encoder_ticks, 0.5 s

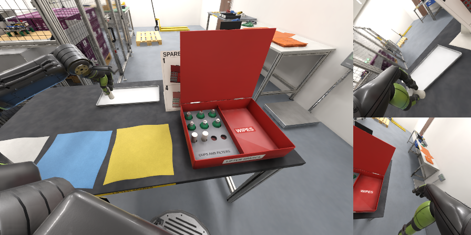R joints -12 132 42 78 119 -81 17, 454 -364 434, 0 0 -100, 100 0 0, 96, tips 15 -12 123, 21 106 124, 4 106 125, -13 107 122, -28 104 102. L joints 127 87 -116 110 60 -72 44, 463 493 154, 6 17 -98, -93 -34 -12, 12, tips 16 -28 124, 23 -50 125, 7 -58 125, -10 -43 56, -22 -42 51. Torso joints 364. Base. Head 20 46. Camera 97 28 484, 65 24 -72, 34 -94 0
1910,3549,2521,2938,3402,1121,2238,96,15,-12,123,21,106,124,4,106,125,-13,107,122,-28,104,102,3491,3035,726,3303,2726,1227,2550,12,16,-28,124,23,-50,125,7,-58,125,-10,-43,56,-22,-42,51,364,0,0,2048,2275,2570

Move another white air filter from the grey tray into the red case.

1910,3549,2520,2938,3401,1121,2238,96,15,-12,123,21,106,124,4,106,125,-13,107,122,-28,104,102,3479,3039,776,3537,2720,1095,2708,0,16,-41,120,22,-47,123,6,-49,121,-10,-43,56,-22,-42,51,364,0,0,2048,2274,2570
